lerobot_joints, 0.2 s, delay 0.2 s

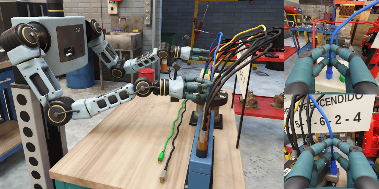R joints 23 3 -18 91 -1 -23 107, 694 -86 166, 96 26 -2, 26 -96 -12, 0, tips 19 -5 131, 19 7 133, -19 10 133, -19 -7 133. L joints 19 26 -4 104 -3 -40 122, 671 345 205, 98 15 -9, 16 -99 5, 0, tips 18 4 131, 19 -9 132, -19 -13 131, -19 4 131. Torso joints 635. Base. Camera 705 -871 417, -28 90 -34, 95 30 0
{"right_j1.pos": 23.1, "right_j2.pos": 2.6, "right_j3.pos": -18.3, "right_j4.pos": 91.2, "right_j5.pos": -1.3, "right_j6.pos": -23.4, "right_j7.pos": 107.2, "right_grip.pos": 0, "right_thumb_x.pos": 18.8, "right_thumb_y.pos": -4.9, "right_thumb_z.pos": 131.3, "right_index_x.pos": 18.6, "right_index_y.pos": 7.3, "right_index_z.pos": 132.6, "right_middle_x.pos": -18.6, "right_middle_y.pos": 10.1, "right_middle_z.pos": 133.0, "right_ring_x.pos": -18.6, "right_ring_y.pos": -7.2, "right_ring_z.pos": 132.5, "left_j1.pos": 18.8, "left_j2.pos": 25.7, "left_j3.pos": -4.5, "left_j4.pos": 104.4, "left_j5.pos": -3.3, "left_j6.pos": -39.6, "left_j7.pos": 121.7, "left_grip.pos": 0, "left_thumb_x.pos": 18.2, "left_thumb_y.pos": 3.6, "left_thumb_z.pos": 130.7, "left_index_x.pos": 18.6, "left_index_y.pos": -9.3, "left_index_z.pos": 131.6, "left_middle_x.pos": -18.6, "left_middle_y.pos": -13.2, "left_middle_z.pos": 131.4, "left_ring_x.pos": -18.6, "left_ring_y.pos": 4.1, "left_ring_z.pos": 131.3, "t1.pos": 635.1, "forward.pos": 0.0, "left.pos": 0.0, "turn_left.pos": 0.0}

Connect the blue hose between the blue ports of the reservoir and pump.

{"right_j1.pos": 22.9, "right_j2.pos": 2.6, "right_j3.pos": -18.3, "right_j4.pos": 91.6, "right_j5.pos": -1.3, "right_j6.pos": -23.4, "right_j7.pos": 107.2, "right_grip.pos": 0, "right_thumb_x.pos": 18.6, "right_thumb_y.pos": 30.0, "right_thumb_z.pos": 104.4, "right_index_x.pos": 18.6, "right_index_y.pos": -41.1, "right_index_z.pos": 84.8, "right_middle_x.pos": -18.6, "right_middle_y.pos": -39.6, "right_middle_z.pos": 86.1, "right_ring_x.pos": -18.6, "right_ring_y.pos": 40.3, "right_ring_z.pos": 85.7, "left_j1.pos": 18.5, "left_j2.pos": 25.7, "left_j3.pos": -4.3, "left_j4.pos": 105.1, "left_j5.pos": -3.3, "left_j6.pos": -39.8, "left_j7.pos": 121.7, "left_grip.pos": 0, "left_thumb_x.pos": 18.2, "left_thumb_y.pos": -28.3, "left_thumb_z.pos": 105.5, "left_index_x.pos": 18.6, "left_index_y.pos": 37.7, "left_index_z.pos": 88.0, "left_middle_x.pos": -18.6, "left_middle_y.pos": 34.0, "left_middle_z.pos": 89.7, "left_ring_x.pos": -18.6, "left_ring_y.pos": -39.7, "left_ring_z.pos": 87.3, "t1.pos": 635.6, "forward.pos": -0.1, "left.pos": 0.1, "turn_left.pos": 0.0}
